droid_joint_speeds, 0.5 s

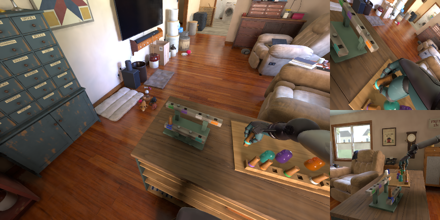R joints 79 39 86 111 -42 35 0, 508 -40 209, -1 -1 -100, 93 37 -1, 18, tips 16 33 123, 23 65 125, 6 66 125, -10 43 56, -22 42 51. Torso joints 624. Base. Camera 17 186 735, 66 30 -69, 41 -91 0

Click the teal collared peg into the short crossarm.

[-0.97, -0.42, -0.59, 0.06, -0.17, -0.28, 0.89, 0.97, 0.000, 0.000, 0.000, 0.000, 0.000, 0.000, 0.000, 0.000, 0.000, 0.000, 0.000, 0.000, 0.000, 0.000, 0.000, 0.000, 0.000, 0.000, 0.000]
